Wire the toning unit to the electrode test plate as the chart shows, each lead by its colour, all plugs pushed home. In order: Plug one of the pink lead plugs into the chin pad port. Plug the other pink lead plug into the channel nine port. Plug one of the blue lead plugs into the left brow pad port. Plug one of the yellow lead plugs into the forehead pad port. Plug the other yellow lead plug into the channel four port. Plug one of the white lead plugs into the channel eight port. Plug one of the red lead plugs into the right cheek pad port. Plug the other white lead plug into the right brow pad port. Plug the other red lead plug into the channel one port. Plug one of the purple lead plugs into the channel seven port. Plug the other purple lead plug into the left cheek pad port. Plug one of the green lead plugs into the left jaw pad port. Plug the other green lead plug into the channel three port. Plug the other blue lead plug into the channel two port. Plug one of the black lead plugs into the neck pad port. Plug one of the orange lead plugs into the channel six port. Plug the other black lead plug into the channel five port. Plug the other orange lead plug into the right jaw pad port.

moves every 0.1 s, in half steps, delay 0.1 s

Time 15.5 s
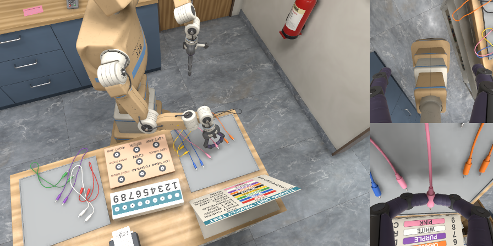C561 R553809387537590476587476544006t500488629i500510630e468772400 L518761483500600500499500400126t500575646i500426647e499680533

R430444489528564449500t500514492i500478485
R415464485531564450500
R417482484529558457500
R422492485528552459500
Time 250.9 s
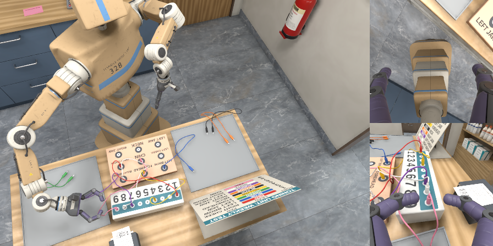C561 R425789305591540503506492400033t500475630i500524631e351734360 L486781442500600500450500414126t500575646i500426647e495700495

R479490497497502509500t500506499i500499499
R481492501497502509500t500509498i500495497e496482501
R481492501497500509500t500500499i500497499e491490504
R479492497498500511500t500501499i500490497e494490502
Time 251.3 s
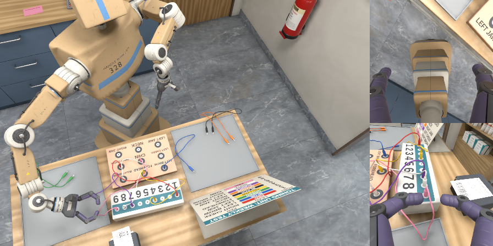C561 R421789303589546501506491401021t500482629i500519629e351730360 L486781442500600500450500414126t500575646i500426647e495699494

R479490497498502511500t500497501i500501501
R483494500497502509500t500503499i500496499
R478494496496500512500t500500501i500505502
R453494488494502526500
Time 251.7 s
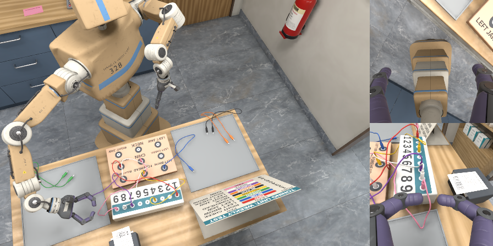C561 R418788301585553500506489401018t500481629i500515629e350727361 L486781442500600500450500414126t500575646i500426647e495700495

R431494487492504542500i500504502
R422496499493506546500e503436508
R422498514494506548500e502434513
R424500527495506549500e508428516
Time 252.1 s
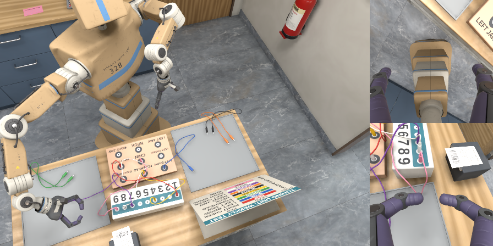C561 R403789298566575494506486401023t500480630i500519631e351716362 L486781442500600500450500414126t500575646i500426647e495700495

R431502537499506552500e520426515
R440504543500504550500e531434513
R445504544502504549500e542442508
R448508545504504548500e553450503
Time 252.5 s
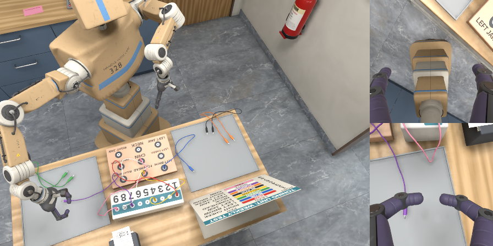C561 R388791305534593491507487401023t500480630i500519631e353700366 L486781442500600500450500414126t500575646i500426647e495700495

R450512544504504548500
R453518541505504550500
R457526536505502550500
R467538530506502549500e576522470
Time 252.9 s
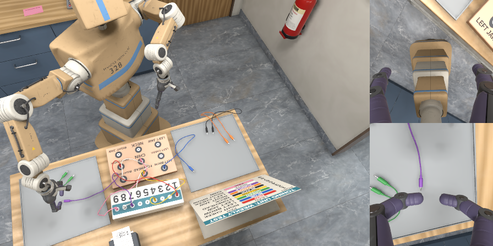C561 R376795314498600493508493401023t500480630i500519631e364691367 L486781442500600500450500414126t500575646i500426647e495700494

R477546520506502544500e575544464
R487550513505502535500e561554466
R496544508502500521500e541552472
R499524506500500510500e522532485
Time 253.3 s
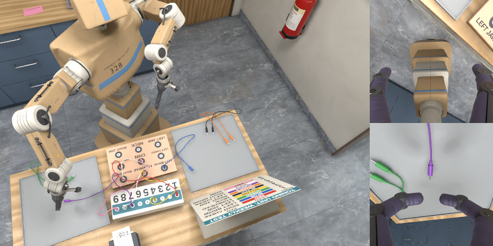C561 R372806317470595497508500400023t500480630i500519631e379698360 L486781442500600500450500414126t500575646i500426647e495700494

R498504504499500503500
hold
hold
hold
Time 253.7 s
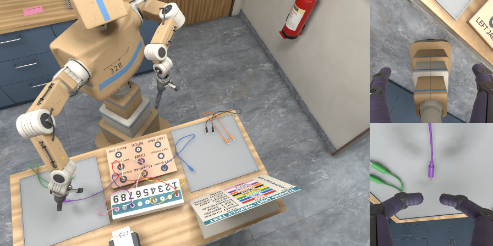C561 R371808317467595497508500400023t500480630i500519631e381702358 L486781442500600500450500414126t500575646i500426647e495700495

hold
R501496502
R501498502
hold
R499496503
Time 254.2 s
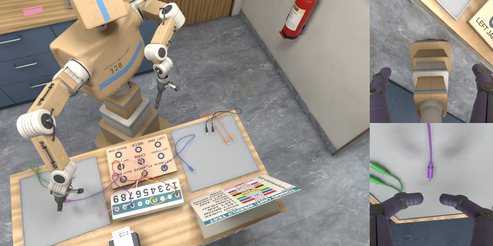C561 R372808317467595497508500400023t500480630i500519631e381702358 L486781442500600500450500414126t500575646i500426647e495700495

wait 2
R498520504
R496542505500502500500e494544485
R496552505e488556482
R496550505e493552486
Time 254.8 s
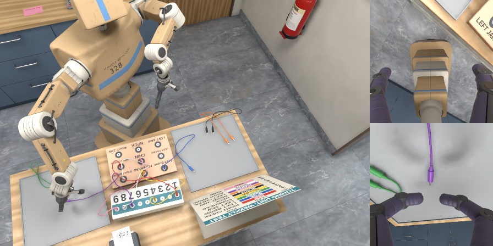C561 R372813317467595498507500400023t500480630i500519631e380706357 L486781442500600500450500414126t500575646i500426647e495700495

R496544505e505542489
R499536506
R499528506
R498520504t500506500i500495500
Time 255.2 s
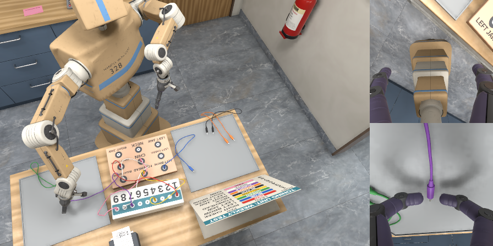C561 R371824318467594498507500400023t500480630i500519631e380715354 L486781442500600500450500414126t500575646i500426647e495700495

R499508503
hold
Rt500502501i500496501
Ri500496501
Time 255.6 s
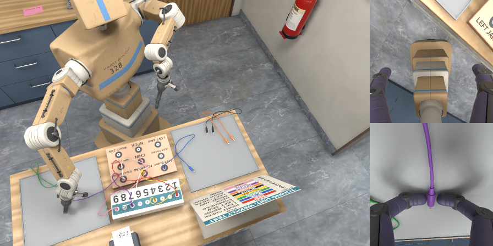C561 R371827318467594498507500400012t500486629i500515630e381717354 L486781442500600500450500414126t500575646i500426647e495700494

Rt500502501i500496501
Rt500500499i500498499
Rt500505496i500490494
R498500504500502500500t500510494i500483489
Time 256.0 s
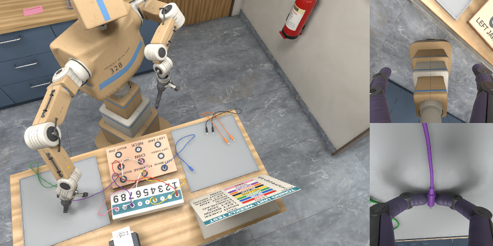C561 R371827318467595498507500400009t500487629i500512630e381717354 L486781442500600500450500414126t500575646i500426647e495700494

Rt500511494i500482489
Rt500512494i500482489
Ri500481489
Rt500512493
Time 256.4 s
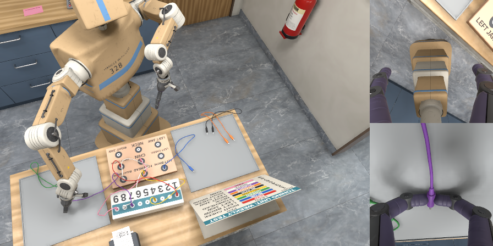C561 R371827318467595498506500400006t500488628i500511629e381717354 L486781442500600500450500414126t500575646i500426647e495700494

hold
hold
R498470504499500498500
R498440504496500493500
R498424504492498484500t500511494i500482489e443440519
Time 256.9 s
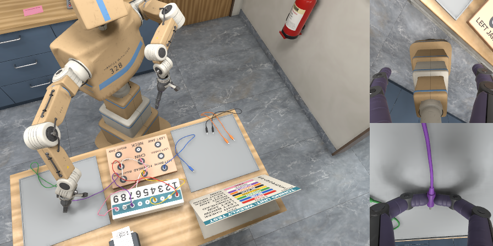C561 R371825317468595498506500400006t500488628i500510629e379716354 L486781442500600500450500414126t500575646i500426647e495700494

R496422505490498478500t500512493i500481487e431436530
R496420505486500473500e423438540
R494416506487500470500t500514492i500479486e424438552
R496408505488500467500e428438561
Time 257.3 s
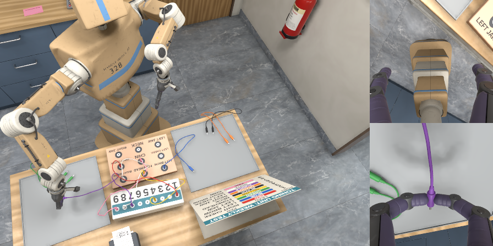C561 R371809317483598489506490401006t500488629i500510630e363701361 L486781442500600500450500414126t500575646i500426647e495700495

R503400505484500462500e427442571
R516392506481500457500
R541402504481500457500
R578428501482500456500
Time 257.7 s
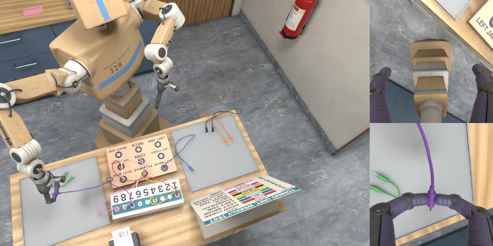C561 R373788318511597477502477403005t500489629i500510630e347688378 L486781442500600500450500414126t500575646i500426647e495699494

R603458498482500456500
R613482499484498458500
R615496499485498460500
R620498499485500460500e494554466
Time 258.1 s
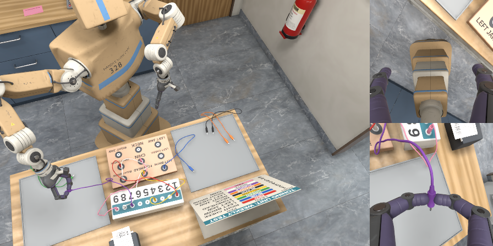C561 R394778317540585465493465407005t500489629i500510630e337692383 L486781442500600500450500414126t500575646i500426647e495700494

R619498501486500461500
R619498501488498465500
R620500506489498466500
R619500516490500468500
